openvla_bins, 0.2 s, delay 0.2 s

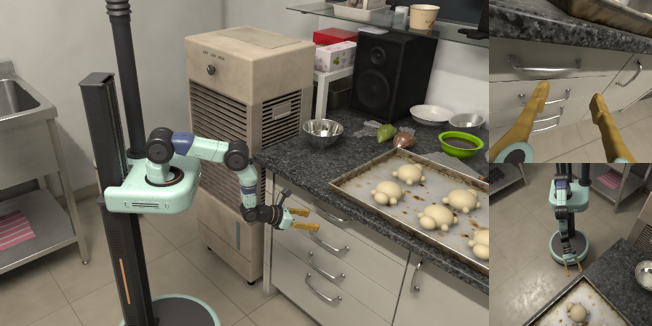R 218 191 1422, 91 17 38, 26 48 -84, 67. Camera 1593, 0 -87 -50

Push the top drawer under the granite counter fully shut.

128 128 128 128 128 128 255
